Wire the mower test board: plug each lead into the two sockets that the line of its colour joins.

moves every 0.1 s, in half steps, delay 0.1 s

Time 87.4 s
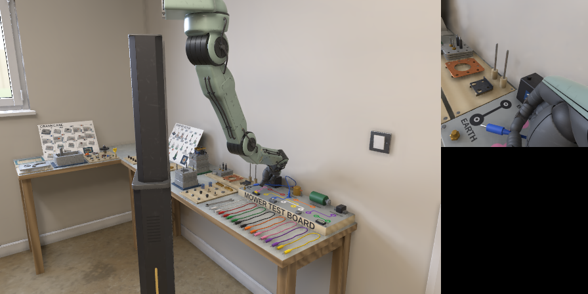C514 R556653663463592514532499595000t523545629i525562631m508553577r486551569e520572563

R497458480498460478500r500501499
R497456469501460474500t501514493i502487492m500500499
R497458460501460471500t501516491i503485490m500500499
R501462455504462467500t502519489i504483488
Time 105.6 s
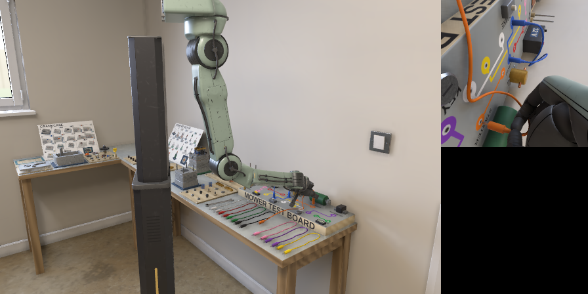C514 R613647608582552524471500596000t523547628i525563631m508554575r486552567e503586532

R500492500
R500488500
Rt503521487i505479485
Rt502517490i504482488m500501498r500501498
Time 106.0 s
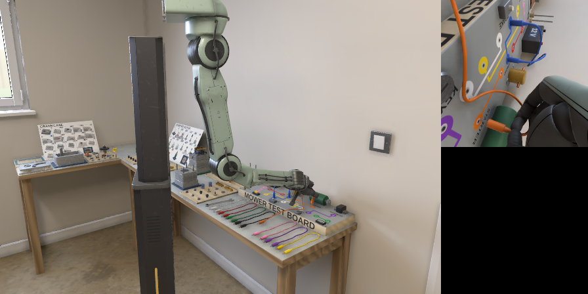C514 R613646608581553524471500596000t523548629i525563631m508554575r486552567e503586532

R500498500t501513492i503486491
Rt501512493i503488492m500500499r500501499
Rm500500501r500500501
hold
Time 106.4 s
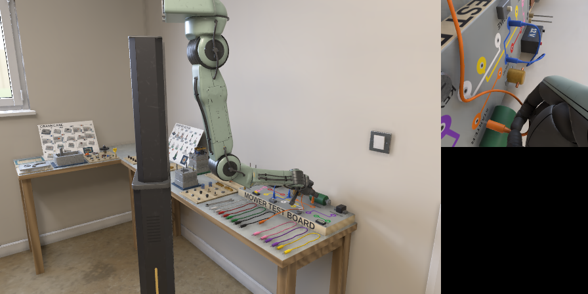C514 R613645608581553524471500596000t523547629i525563631m508555574r486552566e503586532

R500500500m500500501
R504502502
R508502505
R507504503r500499501
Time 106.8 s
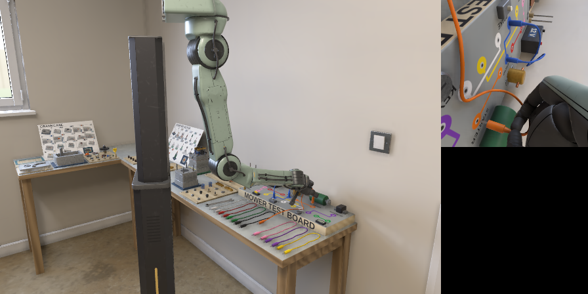C514 R613645608581553524471500596000t523547629i525563631m508555575r486552567e504586532

hold
R500506500m500500501
R500506500
R500508500
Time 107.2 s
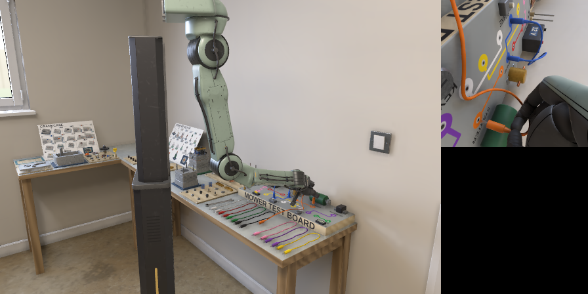C514 R614647608581553524471500596000t523547629i525563631m508555575r486552567e504586532

R500510500
R500508500
Rt501513493i503486491
Rt502516491i504484489
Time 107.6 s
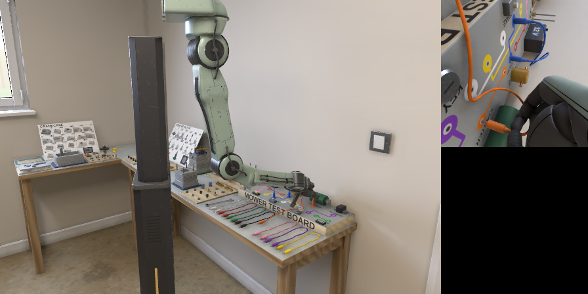C514 R614648608581553524471500596000t523547629i525563631m508555576r486552567e505585533

Rt502518489i504482487
R497504499t503522486i505479484
R493504497t503524484i505477482
R490506495t504525484i506476482
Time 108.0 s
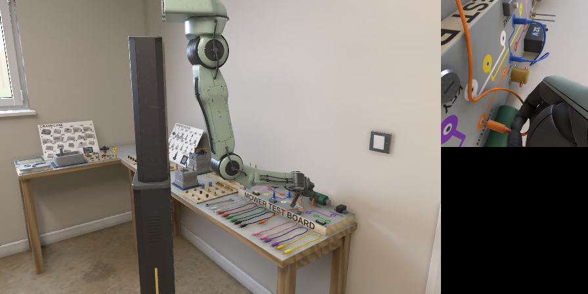C514 R614648608581553524471500596000t523547629i525563631m508555576r486552567e504586532

R491516494
R497528495
R500532496
R497536495
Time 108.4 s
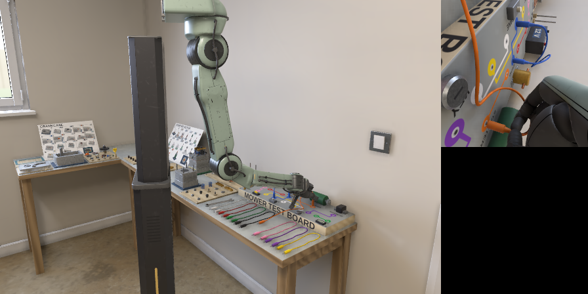C514 R613650607582552525471500596000t523549628i525563631m508555576r486552567e505585533

R497530495498500501500
hold
R495522499
R495514499
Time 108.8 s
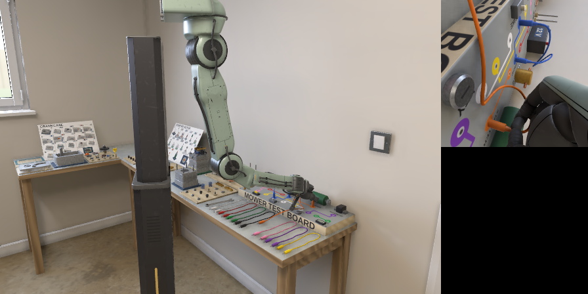C514 R613650607582552524472500596000t523549628i525563631m508555576r486552567e505585533

R494506501
R494500501
R496498500
hold
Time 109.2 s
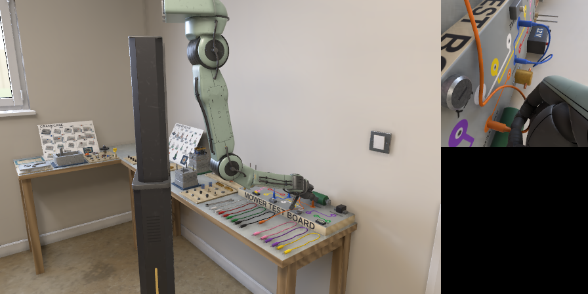C514 R613650607582553524472500596000t523549628i525563631m508555576r486552567e504586532

hold
R495498499t503520486i505479484m500499501r500500501
Rt501509493i502491492m500498505r500498505
R492498498t500495499i500505498m500498510r500497509
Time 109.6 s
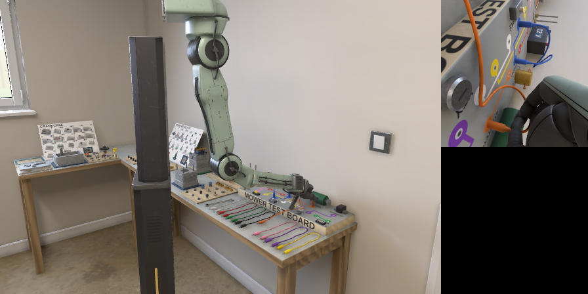C514 R613650607582552524472500596000t523549628i525563631m508553577r486551569e504586532

R489498497t499491501i499510500m500499511r500500508
R480496494t500491500i499510500r500499507
R471492492t500494501i499507501
R469488491496496509500i500502500m500500502
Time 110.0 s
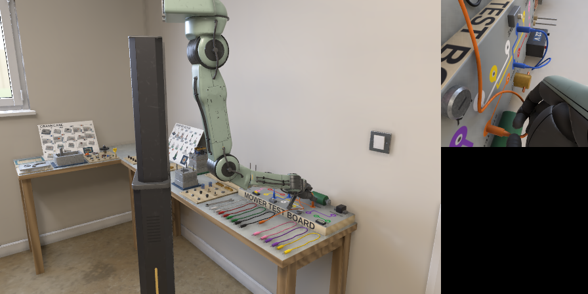C514 R608649606582553524471500596004t522539628i524574630m508552588r486549579e499586530

R467480492494492520500
R459472487488492531500i500499500
R450468484483492538500
R441470480481490542500t500501500
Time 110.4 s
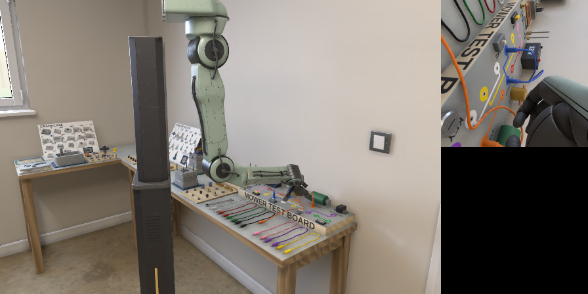C514 R598644604567570524465501594005t522539629i524573631m508552589r486548580e496587529

R436478476479490543500
R433496475478490544500
R434516477478490544500
R436528480476492545500
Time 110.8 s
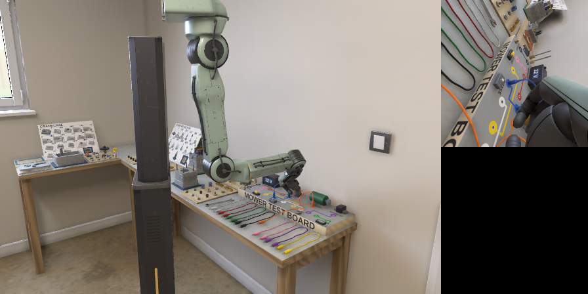C514 R582644598540591515457504590004t523540629i524573631m508552589r486548580e498587530

R437534482476492545500
R438534484476490545500
R437534482476490545500
R442532482476490545500
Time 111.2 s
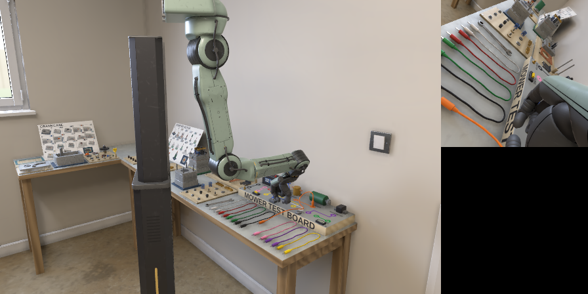C514 R567652593507600499450505586004t523540629i524573631m508552589r486548580e505585533

R445534482478490544500
R451536485478492541500
R463538490481492538500
R474536492484494531500
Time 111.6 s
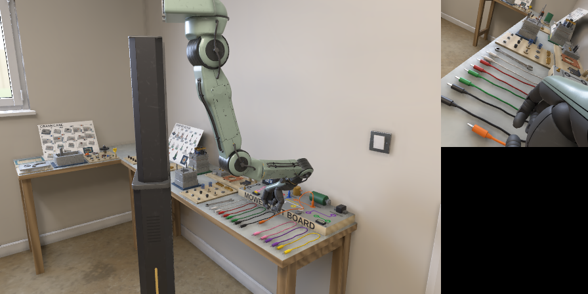C514 R555660589477596482443502582004t523540629i524573631m508552589r486548580e516582539

R482530494487496524500
R491520496492496517500
R497508499
hold
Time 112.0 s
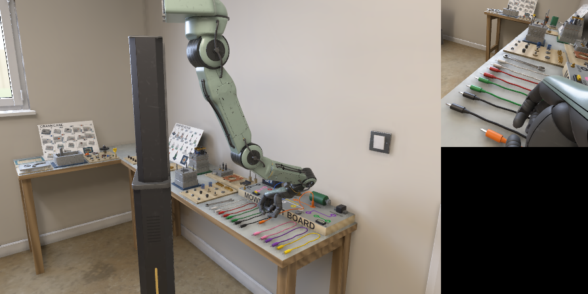C514 R552665588466590475441500581004t523540629i524573631m508552589r486548580e525579544

hold
hold
R501512497500506500500
R500522496500510500500
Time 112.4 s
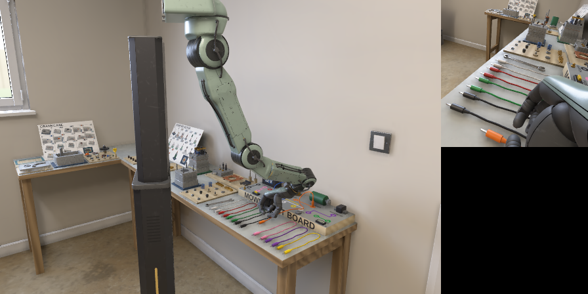C514 R552666588465591476442500582004t523540629i524573631m508552589r486548580e524579544

R500526496500508500500
R501526497499506498500
R500522500
R501518502502500499500
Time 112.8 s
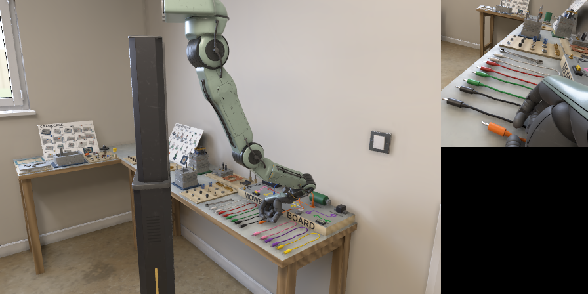C514 R552671587465591477446501584004t523540629i524573631m508552589r486548579e526578544

R501510502
hold
hold
Rt498499501
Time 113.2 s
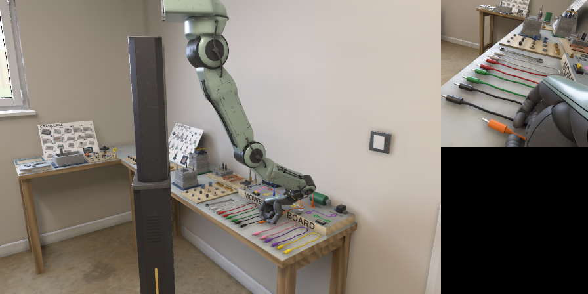C514 R552672587465591477446500584004t524540628i524573630m508552589r486548580e527578544

Rt499502500i500497500
R500504500t499504500i500496500
Ri500496500
Rt499503500i501496500
Rt499503501i501496501
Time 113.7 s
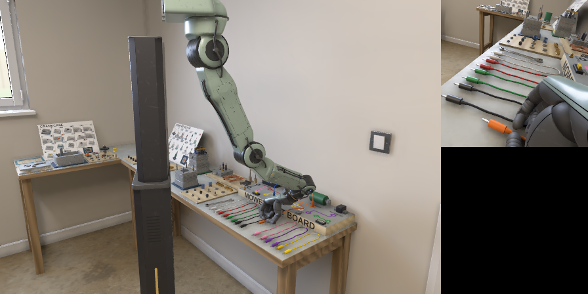C514 R552672587465591478446500584000t523543628i524570630m508552589r486548580e527578544

Ri500496501
Rt499503500i500495500
R499506498t499504500i500495499
R499498498i501495499
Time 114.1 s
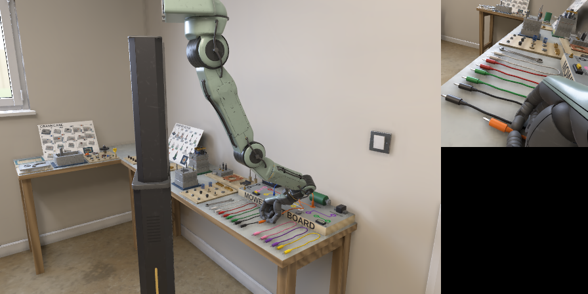C514 R552672587465591478446500584000t523546628i525565631m508552589r486548580e527578544

R499484498t499503500i500500499
R500472500t500501500
R500466500t500503498i501496498m500500499r500500499
R499474498t501506497i502492497m500500496r500500497
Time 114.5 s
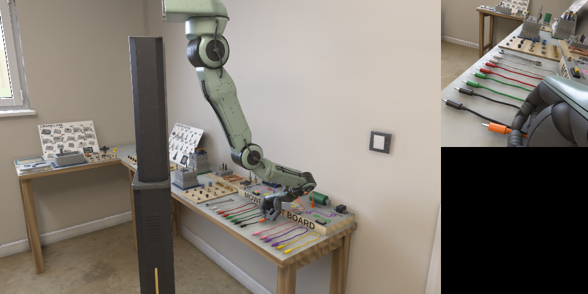C514 R552667587465591478446500584000t522547629i525566631m508552589r486548579e523580543

R500488500t501509495i502490495r500500496
Rm500500496
Rm500500496r500500497
Ri501490495m500500496r500500497
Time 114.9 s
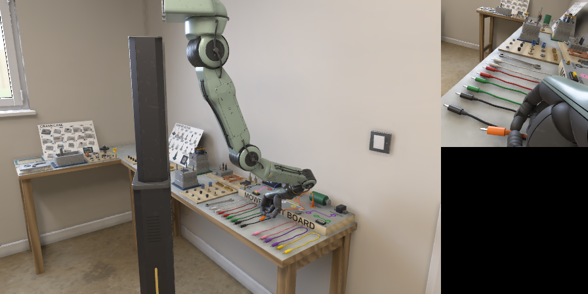C514 R552665587465591477446500584000t522547629i526565631m508552584r486548575e523580542

R500488500502500496500t502516491i502485491m500500496r500500497
R504468502509498488500t504523484i505478484m500500496r500501497
R506452506515498482500t505526482i506476482m500500496r500501497
R509442511517498478500m500501497r500501497
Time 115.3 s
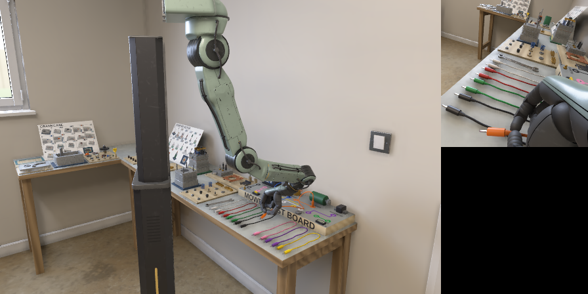C514 R553659588473595483445499584000t522547630i525564631m508552579r486549571e516582539

R514436515520496476500t505526482m500501498r500501497
R522432521523496472500i506475482m500501498r500501498
R533426531526496466500m500501499r500502498
R545424543530496461500
